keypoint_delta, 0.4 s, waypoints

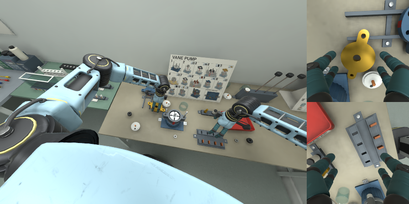R 358 564 201, 0 100 0, -55 0 -83, 91, tips 19 -54 131, 19 54 131, -19 53 131, -19 -54 131. L 23 620 383, -12 99 2, 22 0 98, 88, tips 18 52 131, 19 -52 131, -19 -52 131, -19 52 132. Base. Head 21 57. Camera 1444, 0 84 55, 100 0 0

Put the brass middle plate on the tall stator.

R500500500502500504497500496t500500500i500500500m500501501r500500500 L500526500500501505499501497t500500500i500500500m500500500r500500500 B500500500
